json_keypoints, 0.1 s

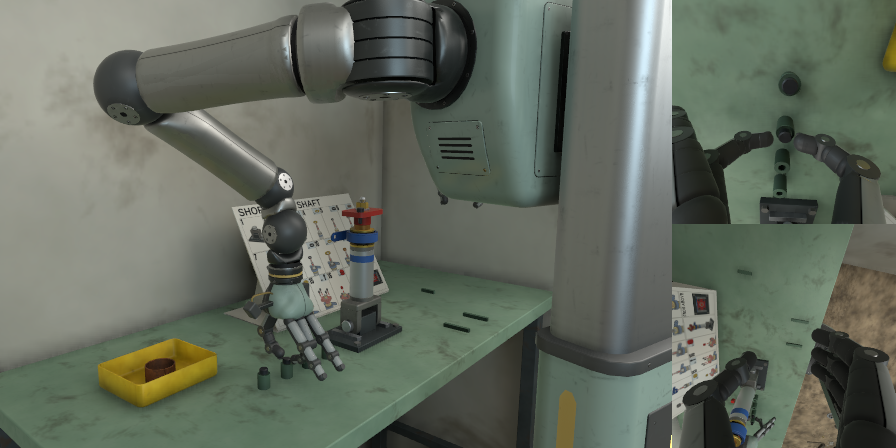R 457 -308 279, 0 0 -100, -85 -53 0, 63, tips 0 -41 144, 23 40 146, 0 40 146, -23 39 147. L 359 218 31, -1 0 -100, 96 29 -1, 20, tips 0 19 129, 23 -103 129, 0 -19 131, -23 -103 129. Base. Camera -437 635 423, 83 -54 -16, -55 -84 0
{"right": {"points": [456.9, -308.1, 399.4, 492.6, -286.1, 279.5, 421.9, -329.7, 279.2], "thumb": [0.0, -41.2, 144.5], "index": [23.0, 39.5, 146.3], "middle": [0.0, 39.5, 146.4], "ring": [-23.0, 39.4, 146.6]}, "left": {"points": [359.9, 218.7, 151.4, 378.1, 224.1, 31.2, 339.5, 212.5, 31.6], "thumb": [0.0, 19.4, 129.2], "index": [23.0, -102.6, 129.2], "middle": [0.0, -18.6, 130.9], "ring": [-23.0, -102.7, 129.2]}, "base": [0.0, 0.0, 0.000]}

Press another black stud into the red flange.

{"right": {"points": [456.9, -307.9, 399.4, 492.8, -285.7, 279.5, 421.6, -329.7, 279.2], "thumb": [0.0, -41.7, 144.5], "index": [23.0, 39.9, 146.4], "middle": [0.0, 39.9, 146.5], "ring": [-23.0, 39.8, 146.6]}, "left": {"points": [359.7, 219.0, 150.7, 373.9, 223.1, 30.6, 343.5, 214.0, 30.9], "thumb": [0.0, 15.2, 129.2], "index": [23.0, -102.7, 129.4], "middle": [0.0, -13.6, 130.9], "ring": [-23.0, -102.7, 129.4]}}
